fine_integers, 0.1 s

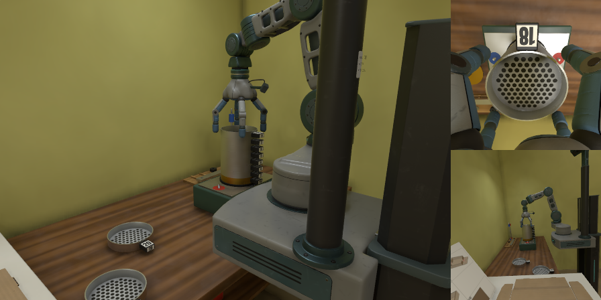R 424 -224 275, 0 -1 -100, 70 71 -1, 138, tips 0 -78 157, 79 0 158, 0 79 157, -79 0 158. Base. Camera -235 576 478, 65 -72 -26, -74 -67 0
42401,-22415,27522,-11904,-29072,89,13798,0,-7820,15729,7861,0,15773,0,7878,15746,-7881,0,15795,0,0,0

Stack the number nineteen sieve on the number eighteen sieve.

42200,-21231,30714,-11904,-29065,93,13767,0,-7805,15730,7889,0,15769,0,7908,15742,-7875,0,15791,13,0,1
